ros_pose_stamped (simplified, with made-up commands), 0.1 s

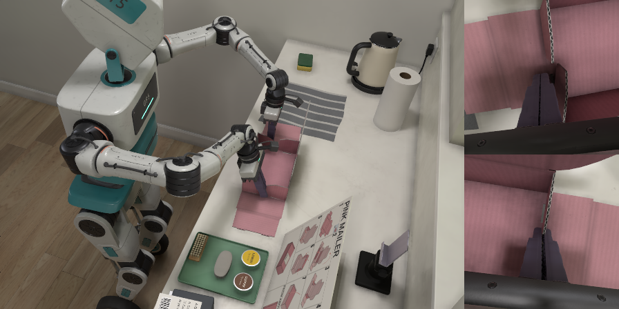R 538 -28 18, 35 -1 -94, -5 -100 0, 2. L 522 214 25, 3 -11 -99, -6 -99 11, 0. Base. Camera 586 -985 1179, -12 68 -72, 98 21 4
right_pose: {position: {x: 0.5376, y: -0.0277, z: 0.0181}, orientation: {x: 0.984, y: -0.023, z: 0.178, w: 0.002}}
right_gripper: {position: 0.0024}
left_pose: {position: {x: 0.5218, y: 0.2137, z: 0.0253}, orientation: {x: 0.998, y: -0.029, z: 0.019, w: 0.054}}
left_gripper: {position: 0.0000}
base: {forward: 0.0000, left: 0.0000, turn_left: 0.000}

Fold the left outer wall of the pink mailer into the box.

right_pose: {position: {x: 0.5377, y: -0.0275, z: 0.0032}, orientation: {x: 0.985, y: -0.025, z: 0.172, w: 0.004}}
right_gripper: {position: 0.0000}
left_pose: {position: {x: 0.5232, y: 0.2325, z: 0.0245}, orientation: {x: 0.997, y: -0.030, z: 0.039, w: 0.058}}
left_gripper: {position: 0.0049}
